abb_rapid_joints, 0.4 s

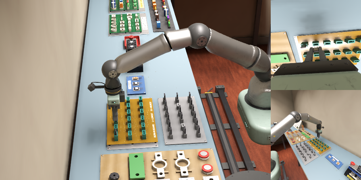R joints -12 52 -4 60 3 68 8, 699 122 894, 0 0 -100, 1 -100 0, 19. Torso joints 463. Base. Camera 632 1659 1984, -1 -85 -53, -100 4 -4
MoveAbsJ [-12.4,52.2,-3.7,59.8,3.1,68.3,8.5], vmax, fine, tool0;
g_MoveTo 18.8;
Set_torso [462.7];
Set_base [0.0,0.0,0.0];

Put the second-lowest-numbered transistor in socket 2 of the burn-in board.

MoveAbsJ [-12.4,52.5,-3.7,59.9,3.1,67.8,8.5], vmax, fine, tool0;
g_MoveTo 0.0;
Set_base [0.0,-0.1,0.0];
